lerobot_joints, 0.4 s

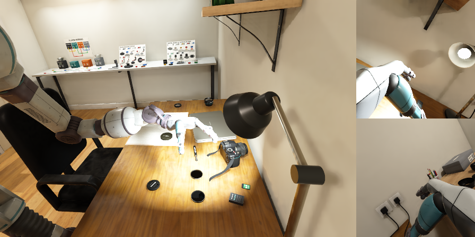R joints -16 15 37 118 50 -18 49, 460 -577 916, 88 32 -35, 39 -90 17, 119, tips 21 -14 152, 30 130 154, 6 130 155. L joints 22 26 -12 105 64 -35 31, 698 119 913, 21 -88 -43, -98 -17 -13, 119, tips 21 14 152, 30 -130 154, 6 -130 154. Torso joints 521. Base. Camera 568 -459 1348, 9 88 -47, 98 -16 -9
{"right_j1.pos": -16.4, "right_j2.pos": 15.3, "right_j3.pos": 37.3, "right_j4.pos": 118.2, "right_j5.pos": 50.5, "right_j6.pos": -17.8, "right_j7.pos": 49.4, "right_grip.pos": 100, "right_thumb_x.pos": 21.3, "right_thumb_y.pos": -13.6, "right_thumb_z.pos": 151.9, "right_index_x.pos": 30.0, "right_index_y.pos": 129.6, "right_index_z.pos": 153.6, "right_middle_x.pos": 5.7, "right_middle_y.pos": 130.3, "right_middle_z.pos": 154.5, "left_j1.pos": 22.4, "left_j2.pos": 26.4, "left_j3.pos": -12.0, "left_j4.pos": 104.6, "left_j5.pos": 64.5, "left_j6.pos": -35.3, "left_j7.pos": 31.0, "left_grip.pos": 100, "left_thumb_x.pos": 21.4, "left_thumb_y.pos": 13.5, "left_thumb_z.pos": 151.9, "left_index_x.pos": 29.9, "left_index_y.pos": -129.6, "left_index_z.pos": 153.6, "left_middle_x.pos": 5.8, "left_middle_y.pos": -130.1, "left_middle_z.pos": 154.5, "t1.pos": 521.3, "forward.pos": 0.0, "left.pos": 0.0, "turn_left.pos": 0.0}

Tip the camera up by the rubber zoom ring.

{"right_j1.pos": -16.4, "right_j2.pos": 15.2, "right_j3.pos": 37.3, "right_j4.pos": 118.2, "right_j5.pos": 50.4, "right_j6.pos": -17.8, "right_j7.pos": 49.4, "right_grip.pos": 100, "right_thumb_x.pos": 21.2, "right_thumb_y.pos": -13.5, "right_thumb_z.pos": 151.9, "right_index_x.pos": 30.0, "right_index_y.pos": 129.5, "right_index_z.pos": 153.6, "right_middle_x.pos": 5.7, "right_middle_y.pos": 130.2, "right_middle_z.pos": 154.5, "left_j1.pos": 22.4, "left_j2.pos": 26.4, "left_j3.pos": -12.0, "left_j4.pos": 104.6, "left_j5.pos": 64.5, "left_j6.pos": -35.3, "left_j7.pos": 31.0, "left_grip.pos": 100, "left_thumb_x.pos": 21.4, "left_thumb_y.pos": 13.5, "left_thumb_z.pos": 151.9, "left_index_x.pos": 29.9, "left_index_y.pos": -129.5, "left_index_z.pos": 153.6, "left_middle_x.pos": 5.8, "left_middle_y.pos": -130.1, "left_middle_z.pos": 154.5, "t1.pos": 521.3, "forward.pos": 5.6, "left.pos": 9.6, "turn_left.pos": -0.8}
